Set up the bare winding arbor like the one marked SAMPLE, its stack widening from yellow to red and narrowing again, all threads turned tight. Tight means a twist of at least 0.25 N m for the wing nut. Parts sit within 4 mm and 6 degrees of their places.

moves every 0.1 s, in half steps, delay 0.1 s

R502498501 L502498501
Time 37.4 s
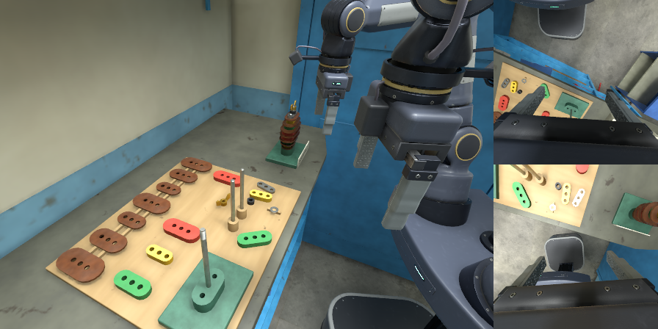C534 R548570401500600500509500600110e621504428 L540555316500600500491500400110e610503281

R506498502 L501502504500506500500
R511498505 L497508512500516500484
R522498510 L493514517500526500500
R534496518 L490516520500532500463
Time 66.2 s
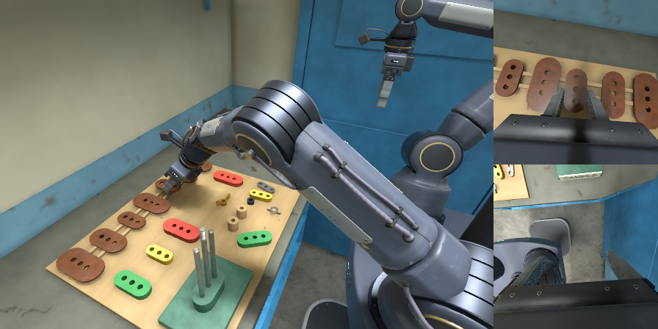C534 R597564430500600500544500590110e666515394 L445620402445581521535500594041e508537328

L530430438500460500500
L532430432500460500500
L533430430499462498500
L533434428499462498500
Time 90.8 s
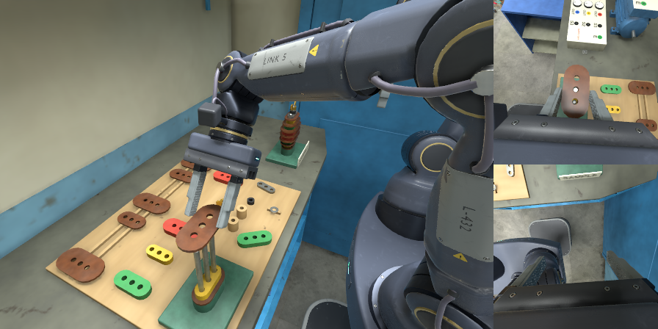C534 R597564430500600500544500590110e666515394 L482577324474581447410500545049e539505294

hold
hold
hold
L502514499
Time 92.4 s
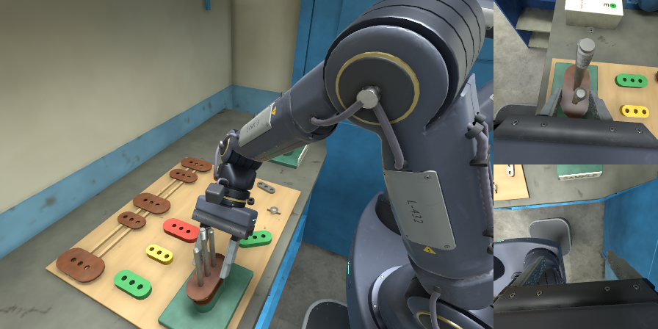C534 R597564430500600500544500590110e666515394 L482611324474581447410500545049e527511305

L502504501
L502502501
L501500498
hold
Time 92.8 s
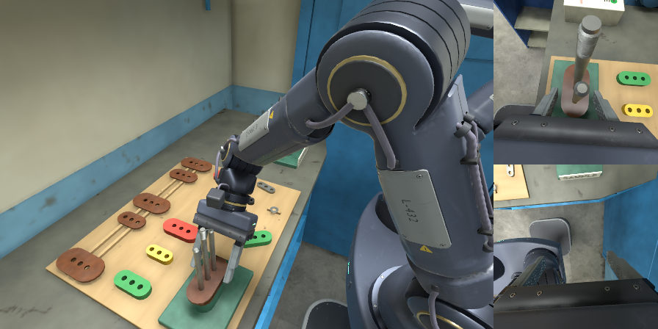C534 R597564430500600500544500590110e666515394 L482613325474581447411500545063e526512306

hold
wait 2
L505488506502502501500
L511478513502506501497
L521474529500518500500
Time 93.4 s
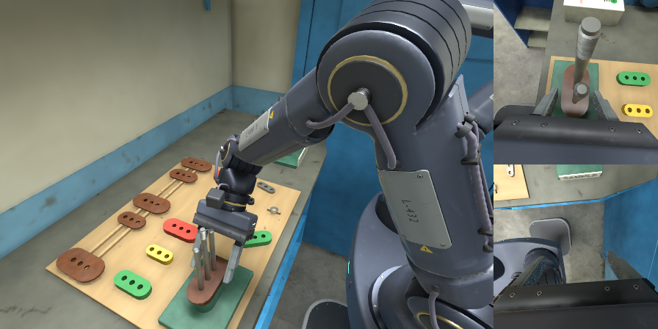C534 R597564430500600500544500590110e666515394 L482612325473581448411500546063e527512306

L530480540498530499500
L535492545500536500500
L537506546500536500490
L538514548500536500500
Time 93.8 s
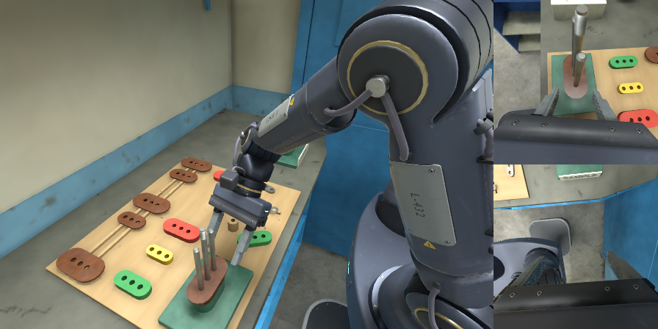C534 R597564430500600500544500590110e666515394 L487608333464581454421500562060e531509306

L538520548500536500500
L537522546502536501500
L537524544502538501500
L538522542500536500500
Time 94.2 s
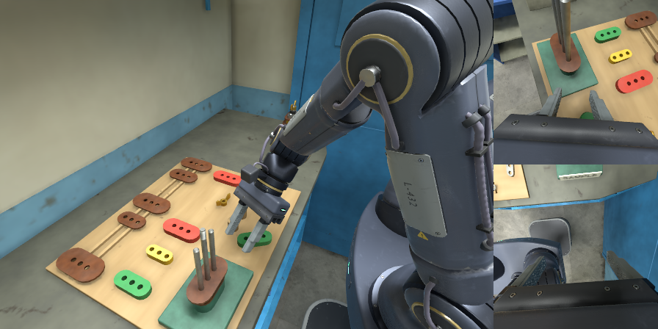C534 R597564430500600500544500590110e666515394 L495612344452581465441500581050e533509310

L538524542500536500500
L537524544500538500500
L536520542500536500500
L528514533501532498500
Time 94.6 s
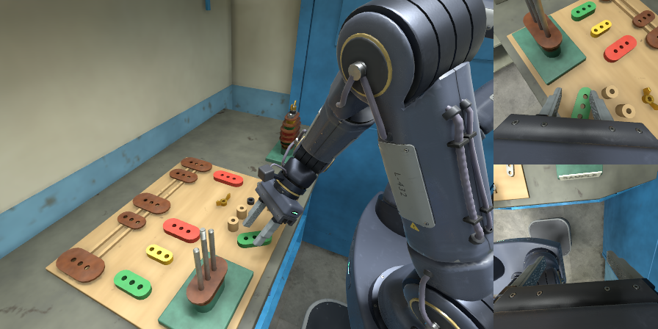C534 R597564430500600500544500590110e666515394 L503618353444581479465500594050e533510316

L518510524502526499500
L509504511502516501500
L505500504500506500500
hold
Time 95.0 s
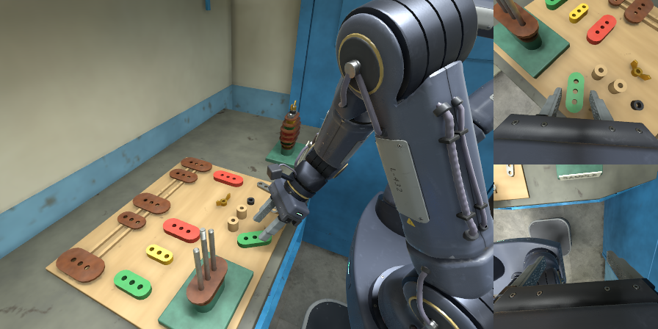C534 R597564430500600500544500590110e666515394 L507620359442581491484500599050e534510318

hold
hold
hold
L499510496
L499520496
